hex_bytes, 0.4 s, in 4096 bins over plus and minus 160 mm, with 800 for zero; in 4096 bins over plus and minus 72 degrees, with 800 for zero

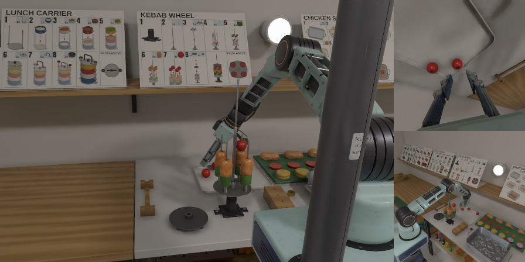R 49 519 1171, -46 86 20, -40 0 -92, 42. Base. Camera 603, 0 32 95, 100 -1 0

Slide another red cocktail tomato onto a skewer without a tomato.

8357FE858800800800B23800800800
